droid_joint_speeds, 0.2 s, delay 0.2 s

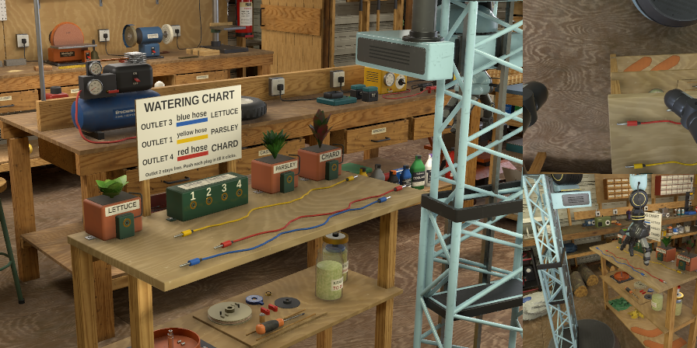R joints 46 47 1 132 -32 1 -116, 373 -313 242, 0 0 -100, -24 97 0, 114, tips 0 -72 176, 30 125 157, 0 65 178, -30 125 157. Torso joints 891. Base. Camera -1471 1230 735, 88 -40 -27, -41 -91 0

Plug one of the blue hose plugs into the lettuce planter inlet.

[-0.66, 0.14, -0.16, 0.20, 0.53, -0.39, -0.50, 0.44, 0.000, 0.025, 0.000, 0.000, 0.000, 0.000, 0.000, -0.034, 0.000, 0.000, 0.000, 0.000, -0.001, 0.000, 0.000, 0.00]
